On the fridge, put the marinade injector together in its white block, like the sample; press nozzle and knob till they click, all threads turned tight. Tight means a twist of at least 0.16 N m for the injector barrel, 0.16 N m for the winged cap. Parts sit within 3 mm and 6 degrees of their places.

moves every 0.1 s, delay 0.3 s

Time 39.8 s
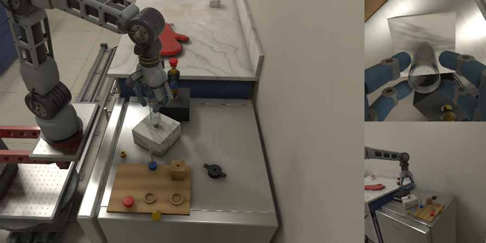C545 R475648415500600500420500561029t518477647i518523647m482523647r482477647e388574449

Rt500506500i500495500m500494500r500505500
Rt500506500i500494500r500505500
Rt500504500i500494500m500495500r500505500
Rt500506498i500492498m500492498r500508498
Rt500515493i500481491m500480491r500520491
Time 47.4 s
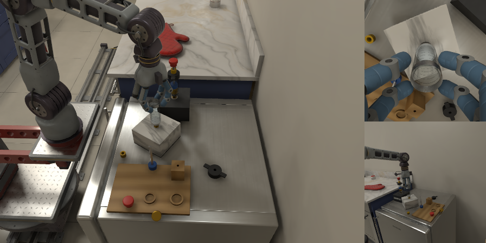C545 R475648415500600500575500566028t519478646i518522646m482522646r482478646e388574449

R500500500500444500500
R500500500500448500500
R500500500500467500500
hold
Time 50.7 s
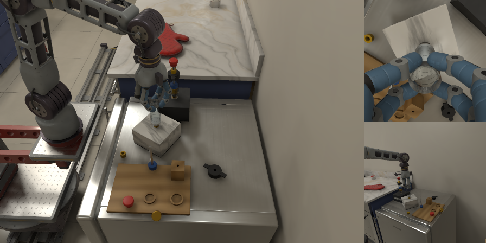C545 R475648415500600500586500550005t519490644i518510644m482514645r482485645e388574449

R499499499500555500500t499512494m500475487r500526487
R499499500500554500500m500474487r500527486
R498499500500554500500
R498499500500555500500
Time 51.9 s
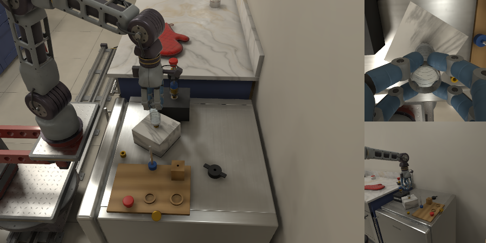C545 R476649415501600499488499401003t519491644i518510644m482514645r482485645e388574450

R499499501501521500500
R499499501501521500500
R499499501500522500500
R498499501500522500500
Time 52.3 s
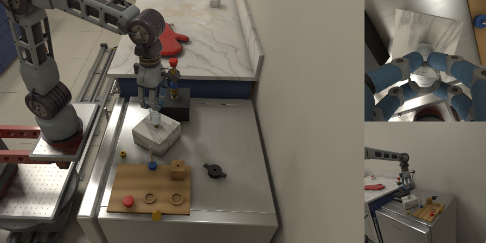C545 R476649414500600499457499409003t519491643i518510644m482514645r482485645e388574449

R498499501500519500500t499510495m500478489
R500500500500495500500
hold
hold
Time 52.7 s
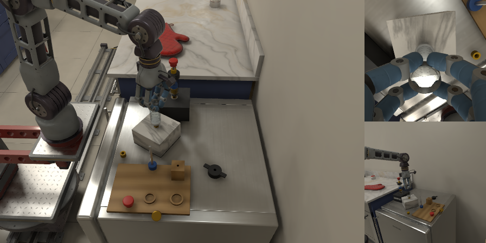C545 R476649414500600499432500427003t519490644i518510644m482514645r482485645e388574449

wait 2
R500499500t499509495i500483491m500480490r500522489
Rt499497500i500497498m500494497r500508496
Rt499478503i500520502m500516501r500486501
Rt499468503i500532503m500528502r500473501
R500499500t500470502i500534502m500530502r500471501
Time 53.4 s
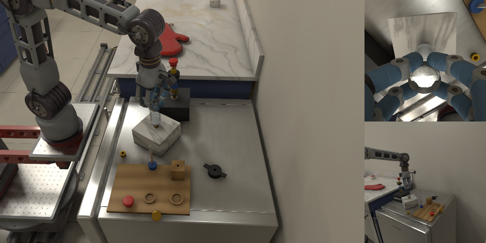C545 R476649414500600499438500422003t519491643i518510644m482514645r482485645e388574449

Rt500486500i500519500m500518500r500482500
Ri500507500m500506500r500494500
R500498500
R500486500i500499500
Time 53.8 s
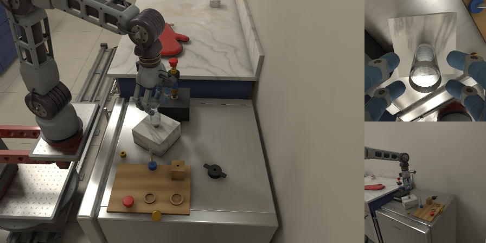C545 R476648414500600499438500422060t518461647i518537647m482537647r482463647e388574449

R500476498499502499500i500499500
R503479486496507496500
R507490473494513494500
R510502461494517495500
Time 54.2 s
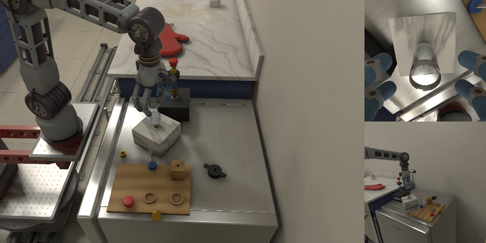C545 R476646414500600499438500422071t518457646i518544647m482543647r482457647e388574449

R511510454495519496500
R509516449496519497500
R507518448496518498500
R505521447496517498500
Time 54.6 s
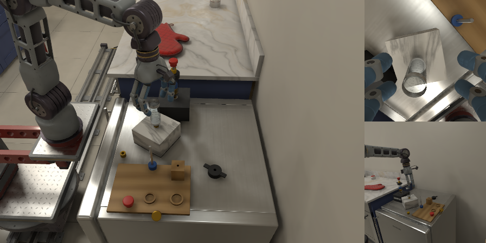C545 R478641404506599492426499433070t518457646i518543647m482543647r482457647e388574448

R504522447496517498500
R501522448496516498500
R500524449497516499500
R498525449497515499500
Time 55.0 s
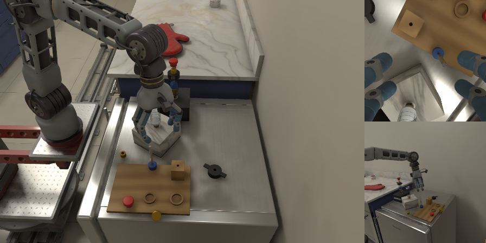C545 R481649382506599485411499455070t518457646i518543647m482543647r482457647e397577440

R497527450497514499500
R496526453497513499500
R496525457497512499500
R497523466498509499500
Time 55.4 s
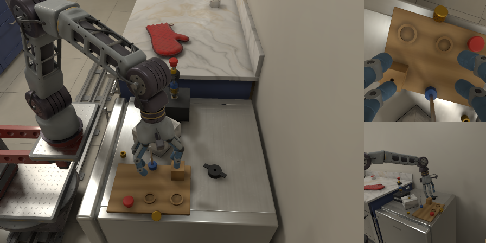C545 R481659360504598480403499477070t518457646i518543647m482543647r482457647e405582429

R498518476499506499500
R499511487499504500500
hold
hold
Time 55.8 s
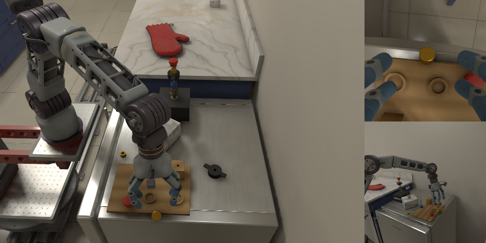C545 R479669342501597477400500494070t518457646i518543647m482543647r482457647e410588419

hold
R500506499500503500500t500502500i500498500m500498500r500502500
R499513497500506500500t500505500i500495500m500495500r500505500
R499521495500506500500t500509500i500492500m500492500r500509500
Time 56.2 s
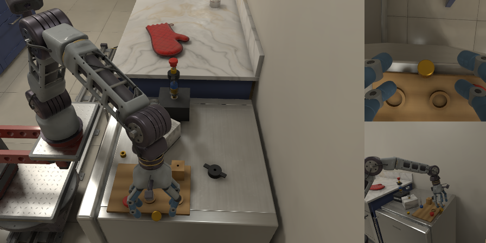C545 R479672338500597476400500498070t518457646i518543647m482543647r482457647e412590417

R499523494500504500500t500510500i500489500m500490500r500511500
R499522494500502500500t500503500i500497500m500497500r500503500
R499516496t500511498i500484497m500484497r500516497
R500509498t500501500i500499500m500498500r500501500
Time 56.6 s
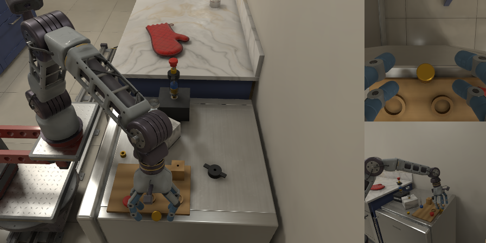C545 R479677337499597476400500504061t518462646i518539647m482539647r482461647e413591415

Rt500503500i500497500m500497500r500503500
Rt500511498i500484496m500484496r500515496
Rt500500501i500499500m500499500r500500501
Rt500498501i500502501m500502501r500498501
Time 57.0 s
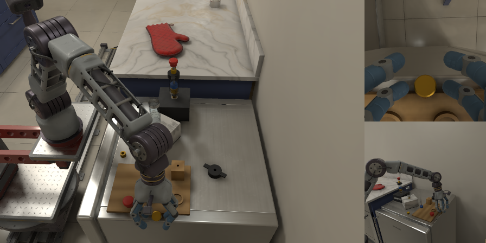C545 R479684335499597476400500506039t518472646i518527645m482527646r482473645e415593413

Rt500498501i500504502m500505502r500495502
Rt500505500i500497501
Rt500505500
Rt500505500i500496500
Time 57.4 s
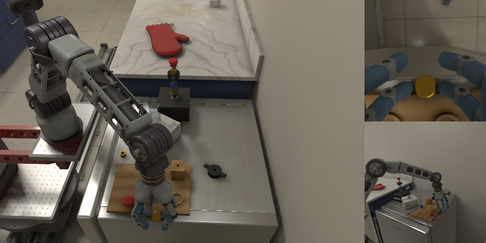C545 R479684335499597476400500506035t518473646i518524646m482524646r482475646e415593413

Rt500503499i500495499m500494499r500506499
Rt500515495i500478492m500476492r500524492
Rt500502500i500499500m500498500r500502500
Rt500500501i500499500m500497499r500503499
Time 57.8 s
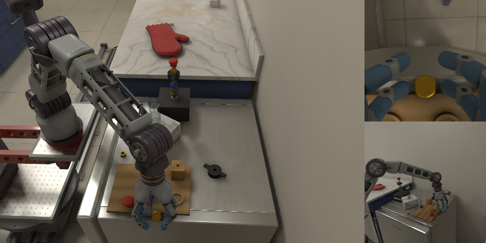C545 R479684335499597476400500506028t518478646i518522646m482526647r482474647e415593413

Rt500494503i500510504m500500502r500501502
Rm500499501r500502501
Rr500502501
Rm500498500
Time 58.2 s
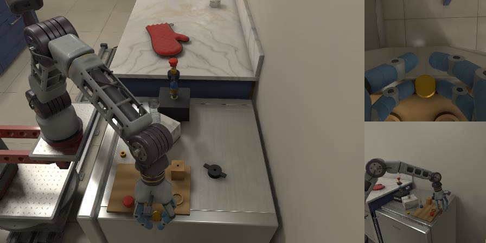C545 R479684335499597476400500506014t518484645i518514645m482520646r482479646e415593413

Rr500502500
Rr500503500
R500498500m500497500
R500486500499500499500m500497499r500503499
R500471502498498498500
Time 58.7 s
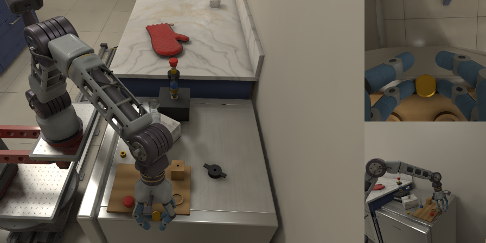C545 R479684335499597476400500506022t518481647i518519647m482521647r482480647e415593413

R501454508496494495500
R502446516493489493500m500496499
R503444527491484492500
R504449537491481492500
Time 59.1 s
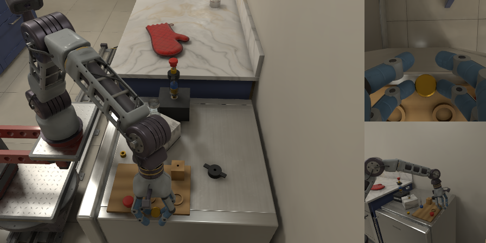C545 R479676336501597474400502504022t518481647i518519647m482520647r482480647e413591415

R504455546492478493500r500504499
R503462552491477494500m500496499r500504498
R502468556491476494500
R501472558491476495500m500496498r500504498
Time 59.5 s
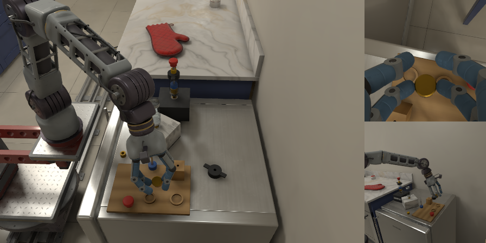C545 R481653348520591464403513479022t518481647i518519647m482520647r482480647e400580429

R498478560490475496500
R495483562489475495500
R493487563489475495500m500495499r500505499
R491492562489475496500
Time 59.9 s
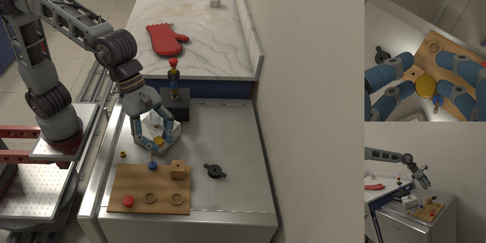C545 R482640372539584462418514445022t518481647i518519647m482520647r482480646e383573447

R490497556490477497500
R490501549492480497500
R493505538494485498500
R495507528496489499500
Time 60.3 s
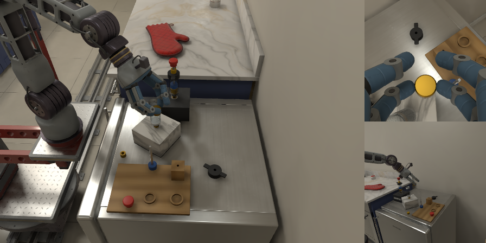C545 R480634399558574467444506417022t518481647i518519647m482520647r482480647e363572460

R498505515498493500500
R499502505r500506499
hold
Rr500506498
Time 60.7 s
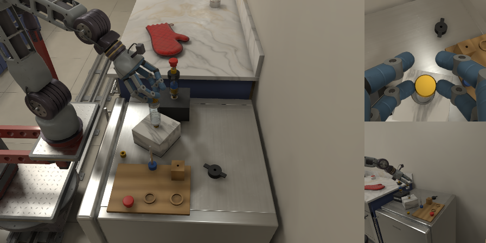C545 R477636413566570473462500408022t518481647i518519647m482520647r482480647e350573464

Rm500494498
R500504501
R500508501
R500510501r500506498
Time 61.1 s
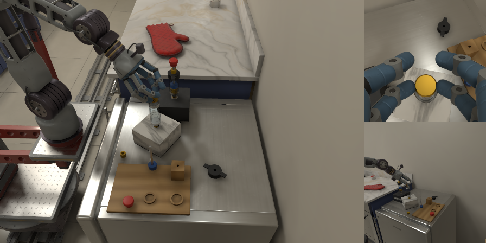C545 R477637414566570473463500407022t518481647i518519647m482520647r482481647e350574465

R500508500
R500504500
hold
hold
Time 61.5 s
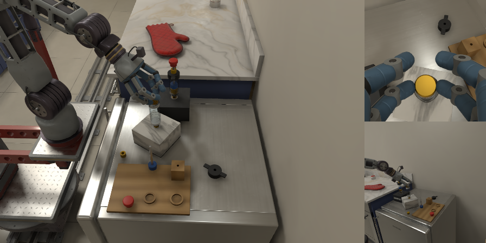C545 R477640414566570474463500407022t518481647i518519647m482520647r482480647e350573464

Rt500498500i500501500m500495498r500505498
R500499500t500495500i500505500m500499499r500501499
Rt500492500i500508500m500504499r500496499
Rt500490500i500511500m500509499r500491499
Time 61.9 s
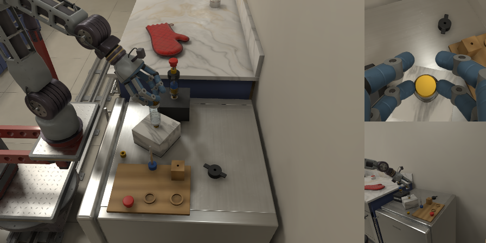C545 R477640414566570474463500407022t518481647i518519647m482520647r482480647e350573464

Rt500490500i500510500m500513499r500487499
R500498500i500507500m500510501r500490501
R500488500r500494501
R500479498500501501500
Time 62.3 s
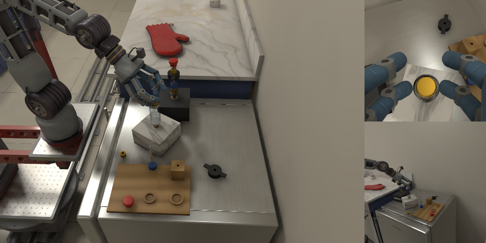C545 R477640414566570474463500407041t518471647i518528647m482525646r482475646e350573464

R499479489503504505500
R499487477505507509500
R498503466506509512500
R497516461506509512500
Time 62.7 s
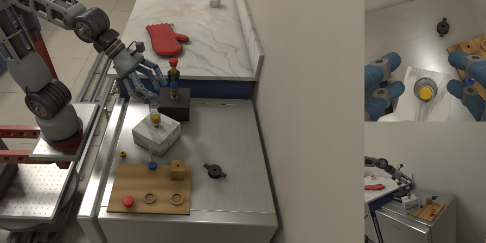C545 R477634413565571473462499407051t518466647i518533647m482533647r482467646e349574465

R495526460506509511500
R494529462505508510500
R494529467504506509500
R495527472504505507500
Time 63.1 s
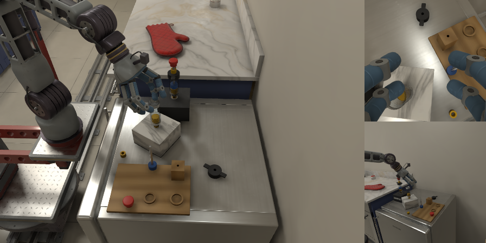C545 R475637399549583473451501413051t518466647i518533647m482533647r482467646e361572461

R496522480503504505500
R498517486501503503500
R498509493
R499504498500501501500
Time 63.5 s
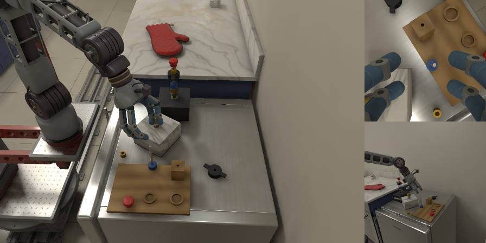C545 R472649386536590476443501418051t518466647i518533647m482533647r482467646e373572454

hold
hold
R504507498t500502500i500498500m500498500r500501500
R508515495500499499500t500506500i500495500m500495500r500505500
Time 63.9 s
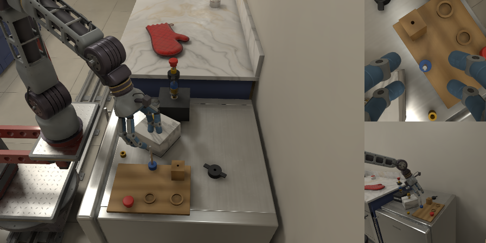C545 R472653383534591475442500419051t518466647i518533647m482533647r482467646e376572452

R509521494i500495500m500495500
R508520494t500506500i500494500m500495500r500505500
R507518495t500506500i500494500m500495500r500505500
R505514497t500506500i500494500m500495500r500505500
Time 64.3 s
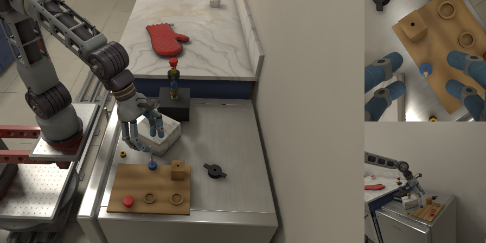C545 R474657382534591476442500418044t518470647i518530647m482531647r482469646e378572450

R503507498t500506500i500494500m500495500r500505500
R501502499t500506500i500494500m500495500r500505500
R500500500t500506500i500494500m500495500r500505500
Rt500506500i500494500m500495500r500505500
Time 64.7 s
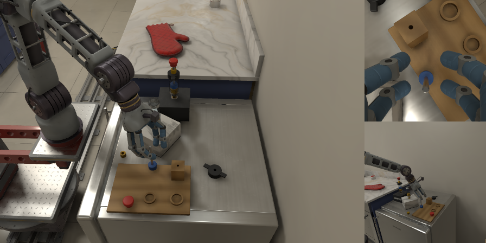C545 R476664380534591476442500418030t518477647i518524647m482525647r482475646e382573447

Rt500506500i500494500m500495500r500505500
Rt500506500i500494500m500495500r500505500
Rt500506500i500494500m500495500r500505500
Rt500506500i500494500m500495500r500505500
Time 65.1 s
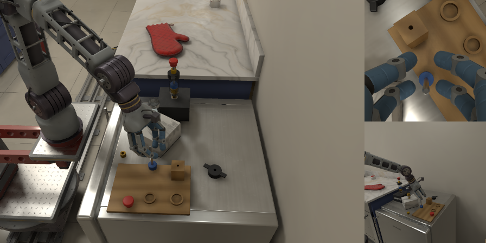C545 R476664380535591476442500418016t518485647i518517647m482519647r482481646e383573447

Rt500506500i500494500m500495500r500505500
Ri500494500m500495500r500505500
Rm500495500r500505500
Rt500502499i500496499m500497500r500505500
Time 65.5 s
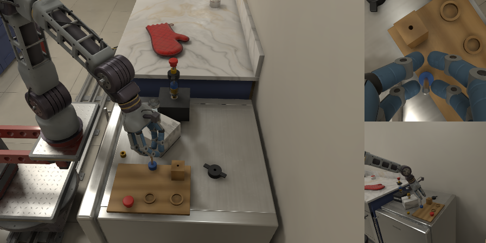C545 R476664380535591476442500418001t518493647i518510647m482513647r482487646e383573447

Rt500505498i500493497m500495498r500504498
Rt500506497i500493496m500494497r500505497
R500498500
R500487500
R500472501i500493497
